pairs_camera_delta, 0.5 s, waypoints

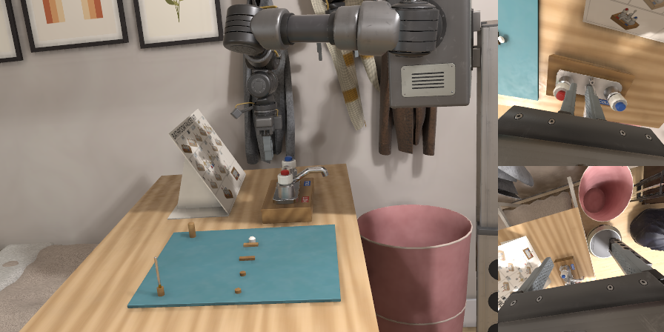R 304 -377 1887, 11 96 26, 98 -7 -16, 110. L 58 -32 1616, 9 96 27, 14 -28 95, 18. Base. Camera 575, -10 -96 -26

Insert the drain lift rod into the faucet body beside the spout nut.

R: position x=+1 y=+0 z=+0 rotation rx=+0.1 ry=+0.0 rz=+0.0 | L: position x=-99 y=+69 z=-169 rotation rx=-0.2 ry=+0.1 rz=-0.1 | base forward=+0 left=+0 turn_left=+0.0
